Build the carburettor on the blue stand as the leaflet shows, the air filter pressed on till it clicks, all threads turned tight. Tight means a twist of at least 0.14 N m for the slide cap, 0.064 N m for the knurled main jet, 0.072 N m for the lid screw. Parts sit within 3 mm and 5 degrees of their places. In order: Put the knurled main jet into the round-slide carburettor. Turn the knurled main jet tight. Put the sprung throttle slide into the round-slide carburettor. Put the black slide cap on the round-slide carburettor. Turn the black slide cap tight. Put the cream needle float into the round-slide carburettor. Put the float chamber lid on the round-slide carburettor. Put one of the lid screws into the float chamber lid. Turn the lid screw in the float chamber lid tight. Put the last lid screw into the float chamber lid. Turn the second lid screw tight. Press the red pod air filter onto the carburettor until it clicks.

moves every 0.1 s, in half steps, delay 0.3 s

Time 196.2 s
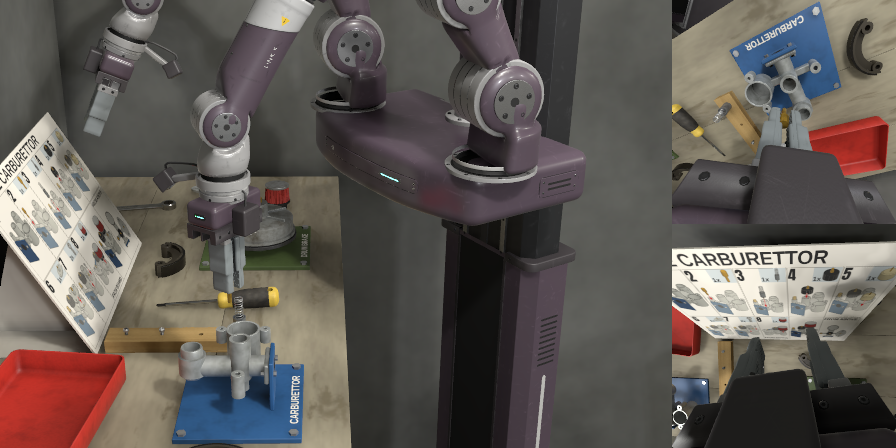C523 R398620637459591491479500598051e471519653 L465649545500600500453500412011e505537561

L514536472498446500500
L510518488498472500500
L503504495
L502500500500500500500
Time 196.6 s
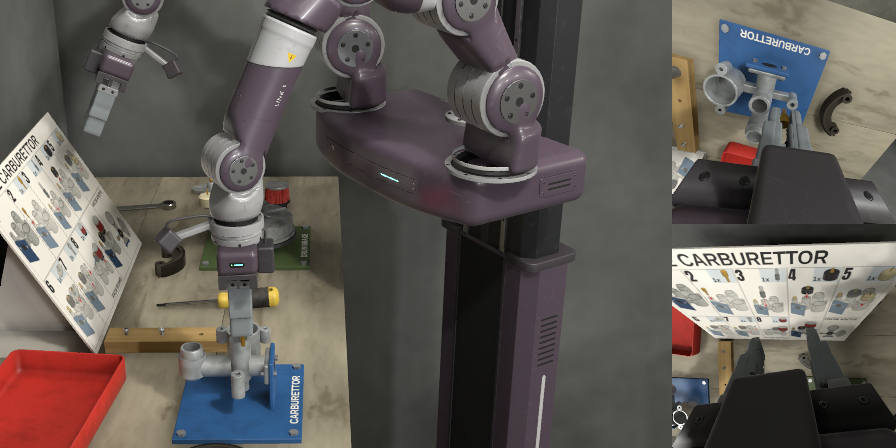C523 R398620637459591491479500598051e471519653 L469660534501600500514500401011e503544552

hold
hold
L494502499
L489508496
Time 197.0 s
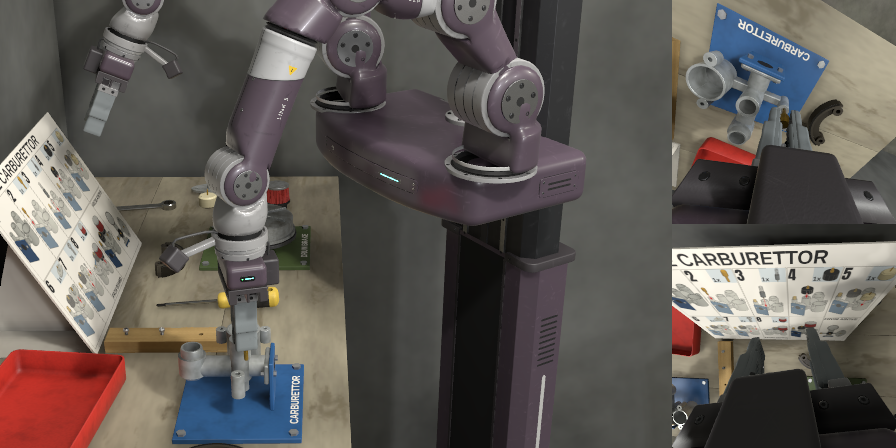C523 R398620637459591491479500598051e471519653 L470662532500600500526500404011e502546551

L489512496
L491512496
L496512499
L500510500
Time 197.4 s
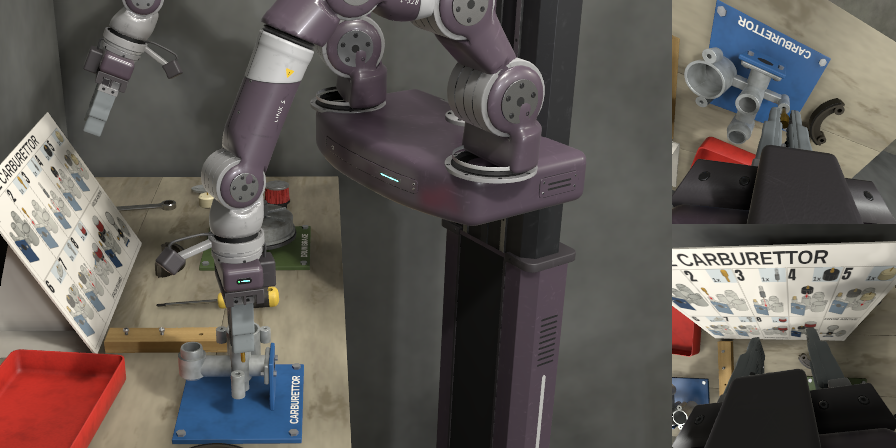C523 R398620637459591491479500598051e471519653 L469663532501600500526500404011e501547550

L502506500
L502504500
L502506500
L502506502
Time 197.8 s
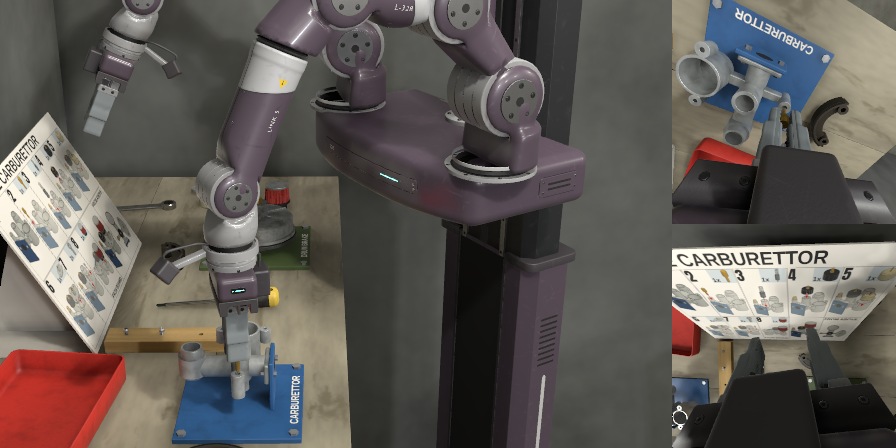C523 R398620637459591491479500598051e471519653 L467666531501600500526500403011e500549550

L502504502
L502502502
L502502500
hold
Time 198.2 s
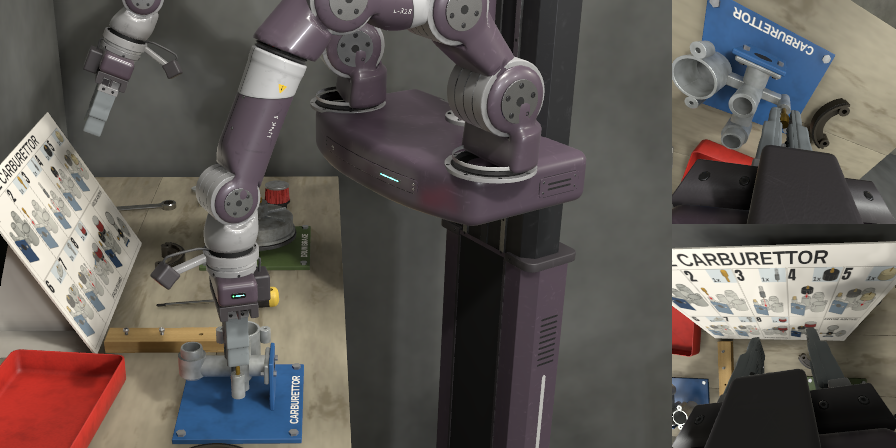C523 R398620637459591491479500598051e471519653 L468668531500600500526500403011e499551549

hold
hold
L502504502
L502510502
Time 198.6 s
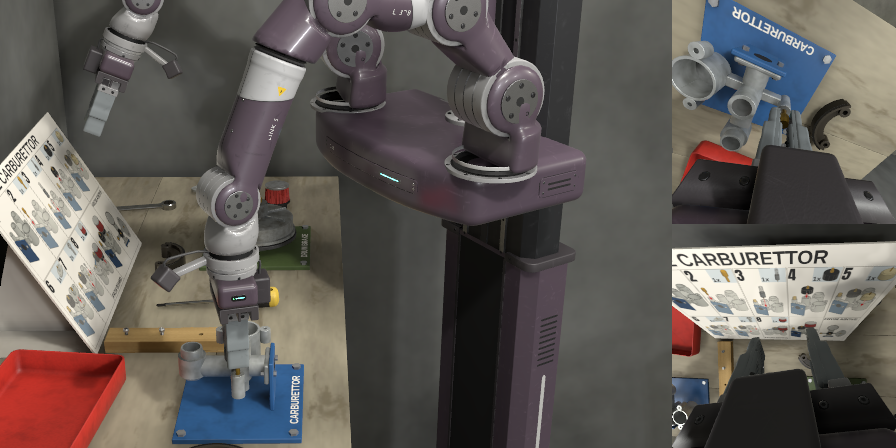C523 R398620637459591491479500598051e471519653 L467668531500600500526500403011e499551549

L502512502
L502512500
L502510500
L502506500
L502504502
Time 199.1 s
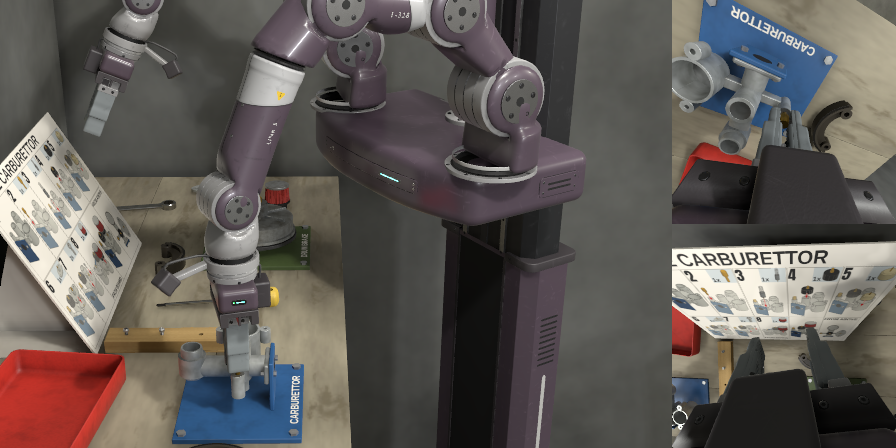C523 R398620637459591491479500598051e471519653 L468670531500600500526500403011e498553549

hold
hold
L502504502500546500500
L502502502500592502500
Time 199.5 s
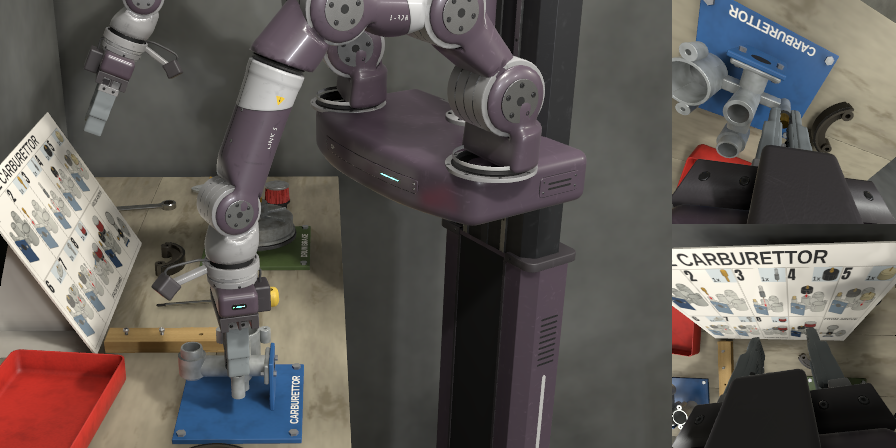C523 R399620637459591491479500598051e471519653 L468671531500600500526500404011e498554549

L502502502502612502500
L502502502502616500500
L502502502502616500500
L502502502502616500500
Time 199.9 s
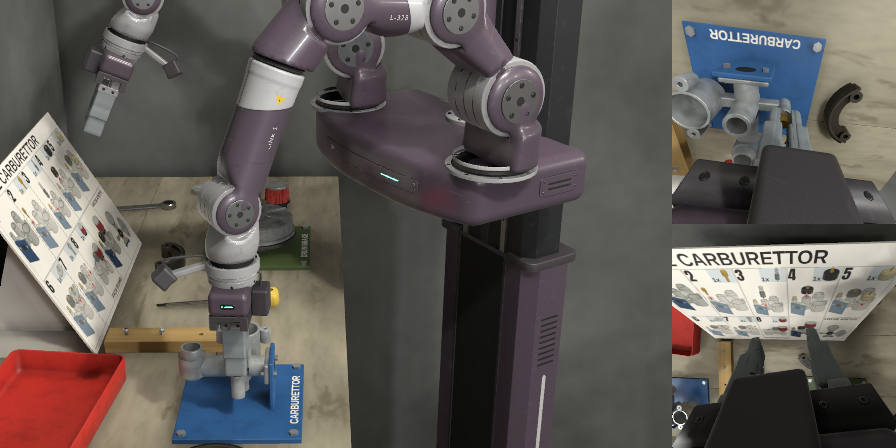C523 R398620637459591491479500598051e471519653 L468671531500600500485500401010e498553549

L502502500502618500500
L502502500502614500500
L502502500502616500500
L502502500502614500500
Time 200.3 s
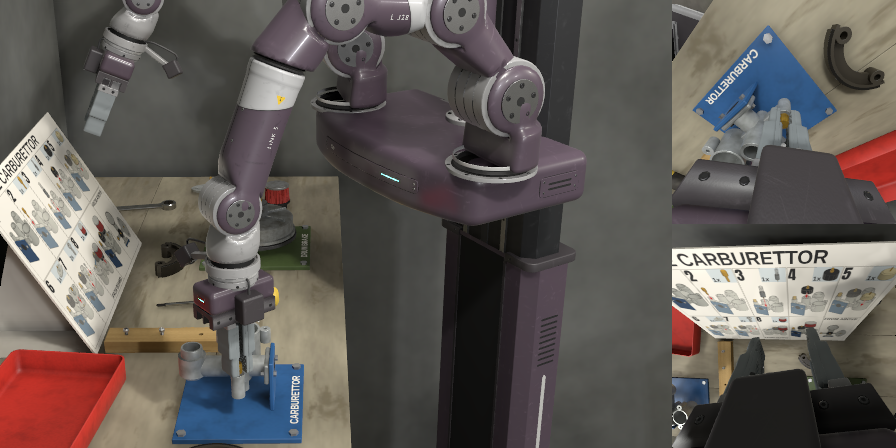C523 R399620637459591491479500598051e471519653 L468671531500600499416500445010e498553549

L502502500502614500500
L502502500500614500500
L502502500500618500500
L502502500500616500500
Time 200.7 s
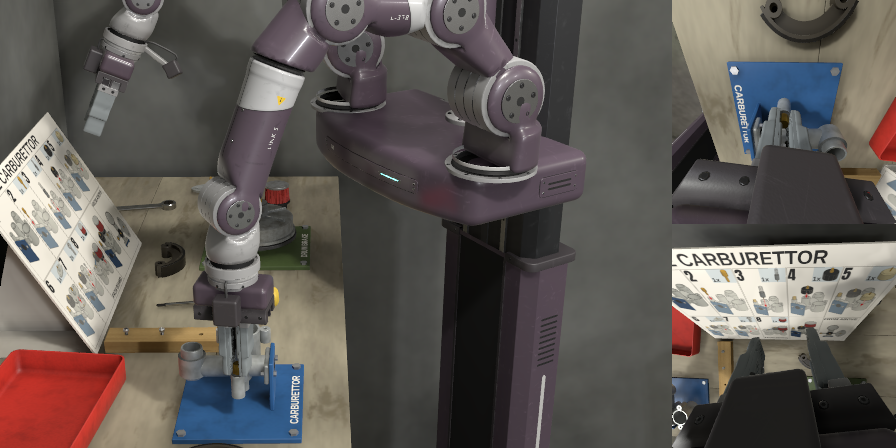C523 R398620637459591491479500598051e471519653 L468671531500600500403500524011e498554549

L502502500500616500500
L502502500502618500500
L502502500502616500500
L502502500500616500500
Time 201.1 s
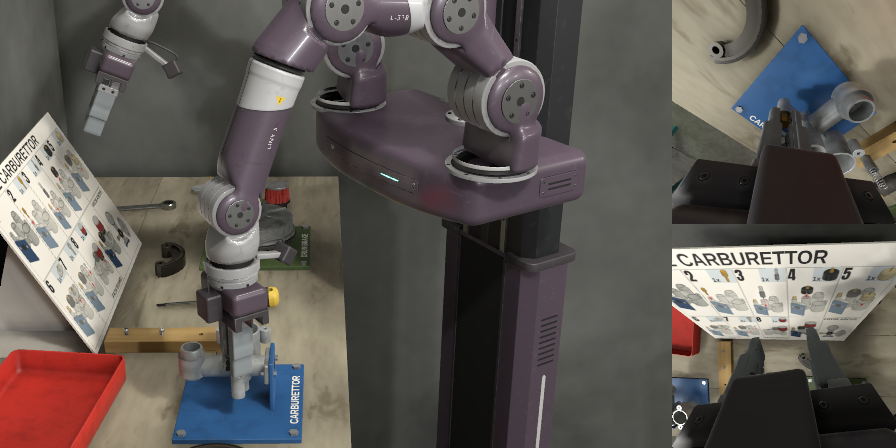C523 R398620637459591491479500598051e471519653 L468671531500600500453500588011e498554549

L500502500500618502500
L500502500502618502500
L500502500502616500500
L500502500500616500500
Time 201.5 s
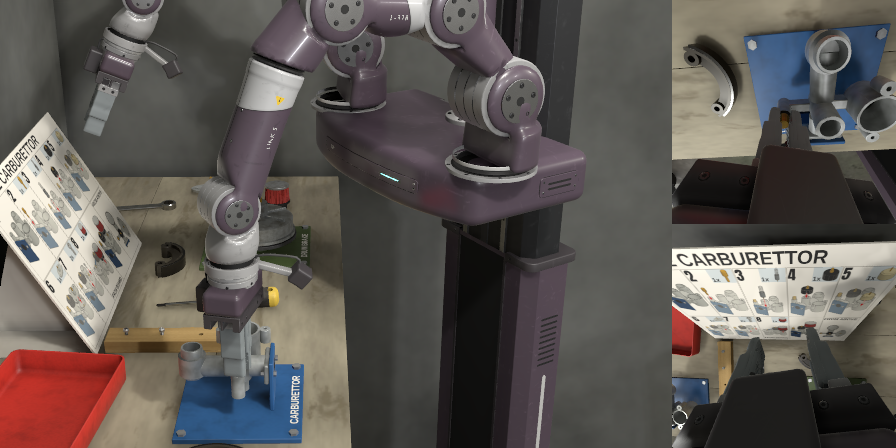C523 R398620637459591491479500598051e471519653 L468671531501600500534500594011e498554549

L500500500500614502500
L500500500500616502500
L500500502502616502500
L500500502502616500500
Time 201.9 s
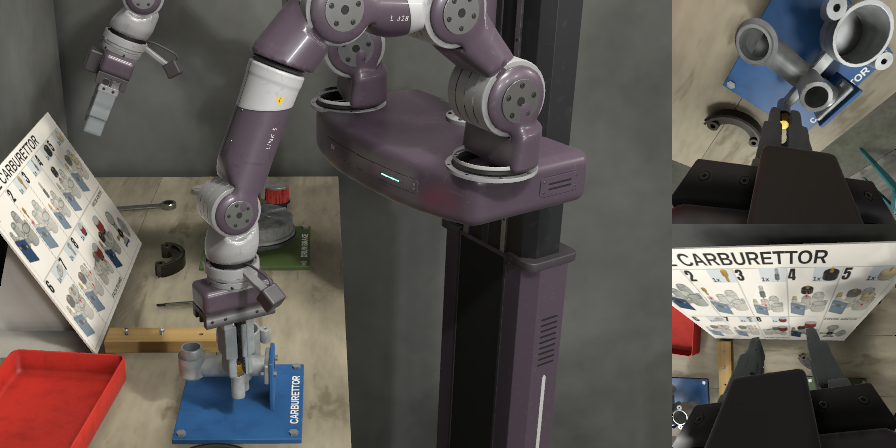C523 R398620637459591491479500598051e471519653 L468671531501600500592500538011e498554549

L500500502500616500500
L502500502500608502500
L502496502500570502500
L502494502500528500500
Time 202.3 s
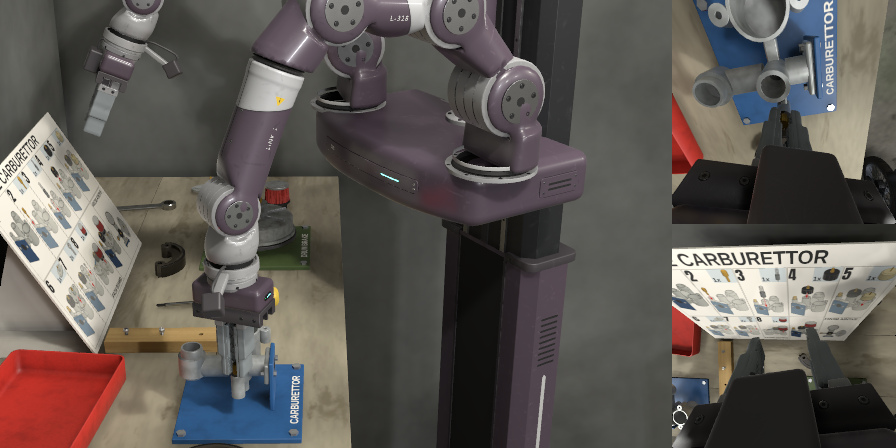C523 R398620637459591491479500598051e471519653 L468671531501600500590499457011e498554549

L502492502
hold
hold
L500492502500500500510
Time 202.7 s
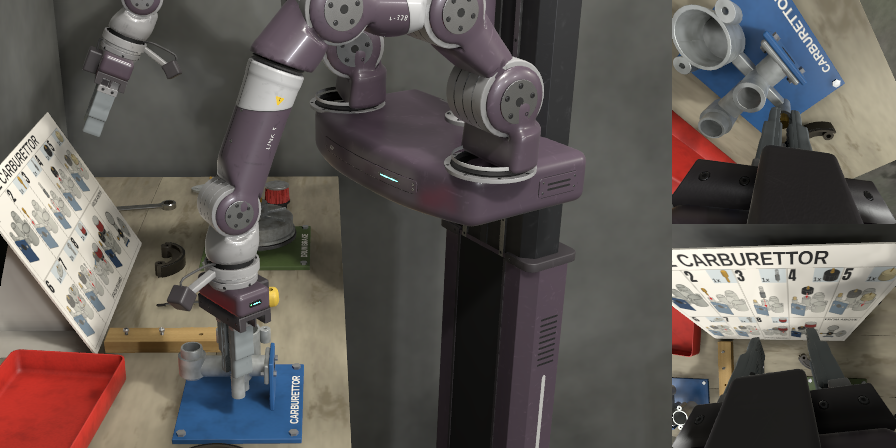C523 R398620637459591491479500598051e471519653 L468671531500600500565500424011e498553549

L500492502500500500508
hold
hold
L502500500500476500500
L502500500500430500500
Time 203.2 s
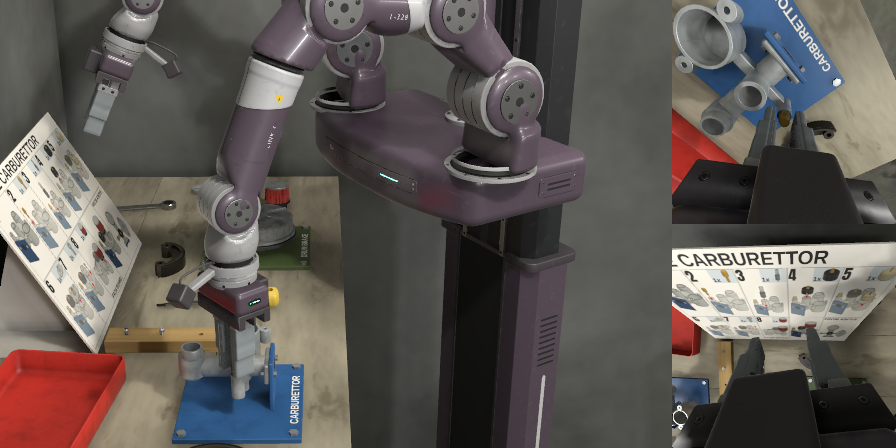C523 R398620637459591491479500598051e472519653 L467671531500600500565500424021e498553549

L504500499500398500500
L504500499500386500500
L502500502500386500500
L502500502498386500500
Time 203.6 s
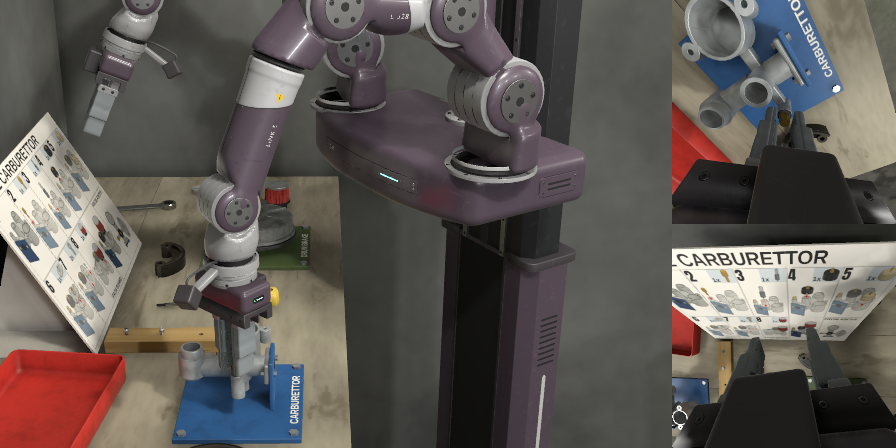C523 R398620637459591491479500598051e471519653 L467671531500600500580500440019e498553549

L502500500498386498500
L500498500500384498500
L500498500500384500500
L502500502500386500500
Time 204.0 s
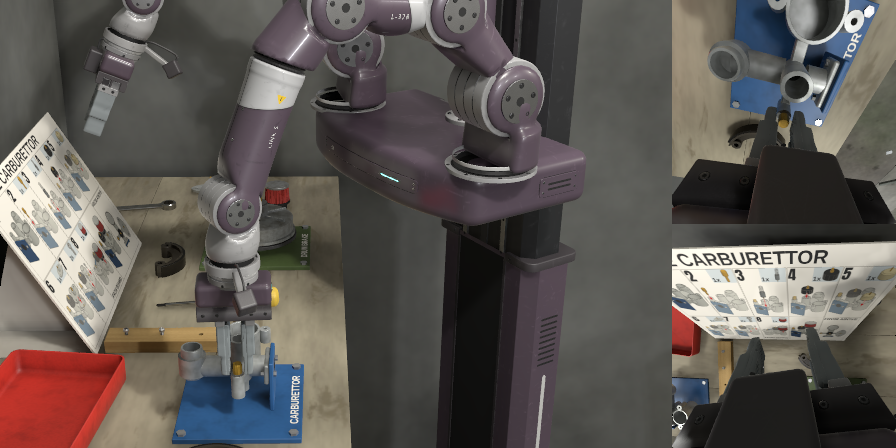C523 R398620637459591491479500598051e471519653 L468671531500600500598500519019e498553549

L504500501500386500500
L502498502498386500500
L502498500498386500500
L502500500500384500500
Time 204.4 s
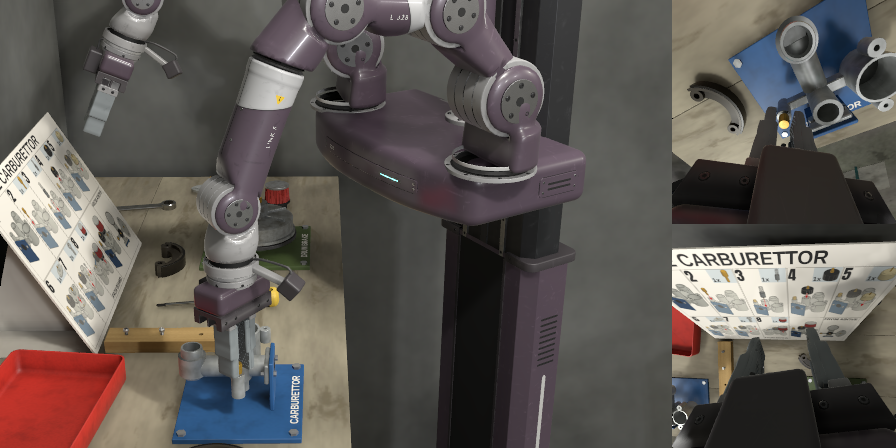C523 R398620637459591491479500598051e471519653 L467671531500600500551500586019e498553549

L502500500500386500500
L502498502500384500500
L502498502500386500500
L502500500500386500500
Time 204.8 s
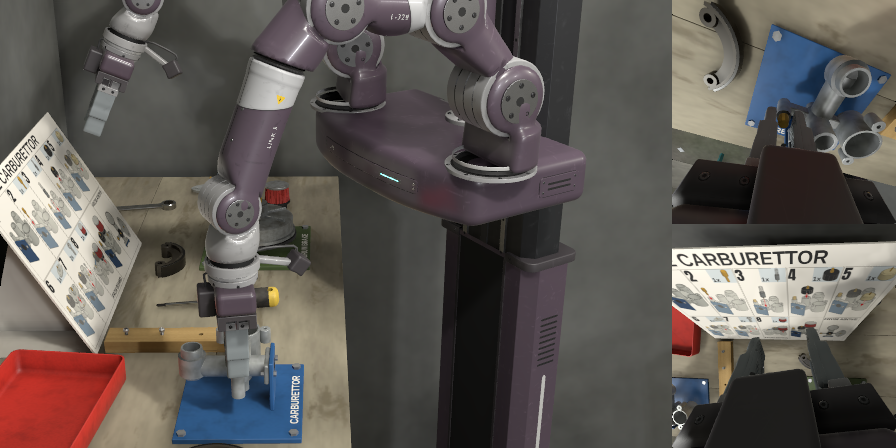C523 R398620637459591491479500598051e471519653 L468671531500600500471500596019e498553549

L502500500500386498500
L502500502500386500500
L502498502498384500500
L502498500498384500500
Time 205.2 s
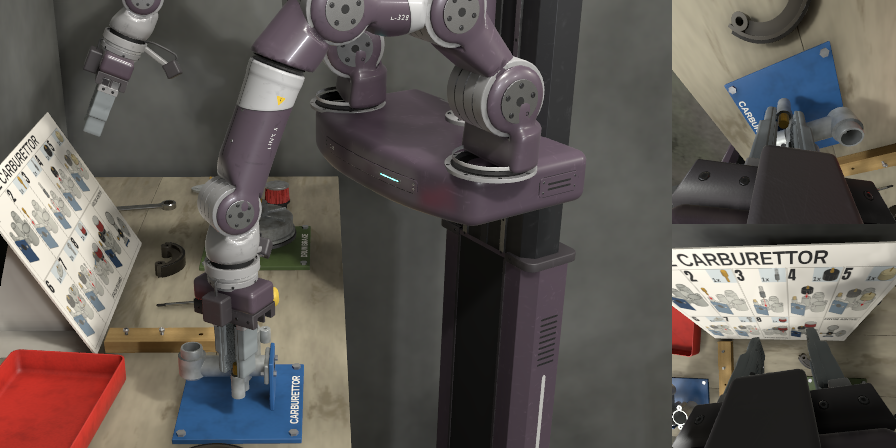C523 R398620637459591491479500598051e471519653 L468671531500600500409500542019e498554549

L500498500500386500500
L502500502500384500500
L502500502500384500500
L502500502498386500500
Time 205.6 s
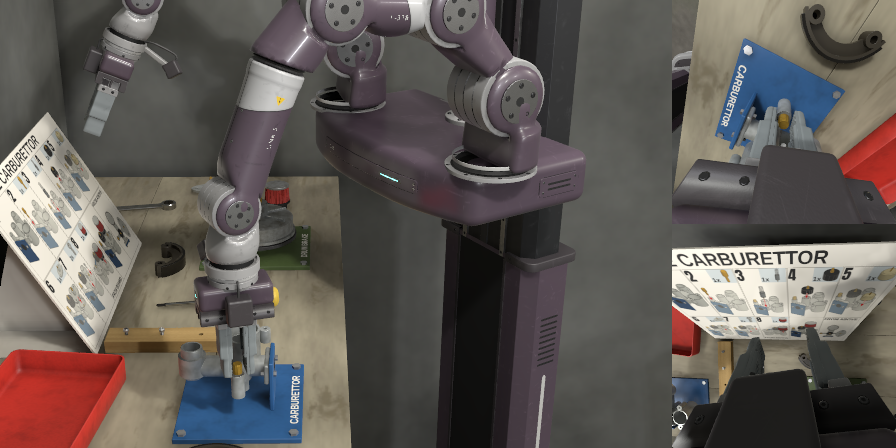C523 R398620637459591491479500598051e471519653 L468671531500600500408500461019e498554549

L502498500498386498500
L502498500500386498500
L502500500500410500481
L502500500498454500500
